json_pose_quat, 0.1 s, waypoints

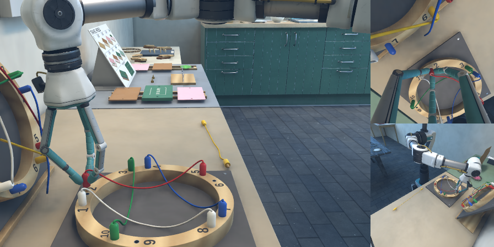R 673 -143 836, -9 -3 -100, -90 -42 9, 8, tips 0 -13 198, 9 5 198, -7 5 198. Base. Camera 506 465 1145, -2 -95 -32, -100 3 0
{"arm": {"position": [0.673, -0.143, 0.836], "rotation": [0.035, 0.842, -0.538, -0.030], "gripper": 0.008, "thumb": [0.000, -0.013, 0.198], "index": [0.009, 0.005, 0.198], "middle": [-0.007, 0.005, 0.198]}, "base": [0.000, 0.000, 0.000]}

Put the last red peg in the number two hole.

{"arm": {"position": [0.673, -0.143, 0.831], "gripper": 0.000, "thumb": [0.000, 0.000, 0.194], "index": [-0.007, -0.006, 0.191], "middle": [0.008, -0.005, 0.192]}, "base": [0.000, -0.001, 0.000]}
